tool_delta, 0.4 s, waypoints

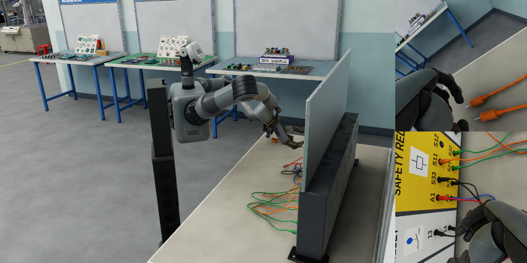R 445 717 1572, 96 23 17, -10 82 -57, 37, tips 17 20 124, 26 73 125, 6 74 125, -13 41 67. L 374 885 1988, 0 100 1, -33 1 -94, 14, tips 18 -25 107, 26 -67 109, 6 -44 75, -13 -40 67. Base. Camera 921, -2 39 92, 100 6 0

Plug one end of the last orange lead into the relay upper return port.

R500500500500500500499t500500500i500500500m500500500r500500500 L509504511500500500499t500500500i500499500m500500500r500500500
